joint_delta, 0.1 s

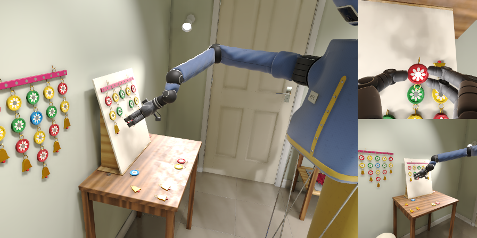R joints 96 56 -109 110 -47 -49 56, 923 -385 258, 78 -18 -60, 26 96 5, 40, tips 0 -31 159, 15 31 160, -15 31 160. Torso joints 761. Base. Camera 771 806 720, -9 -93 -35, -100 7 6

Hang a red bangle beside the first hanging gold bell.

R497502498497519501482485t500511496i500489495m500491496 B500500500
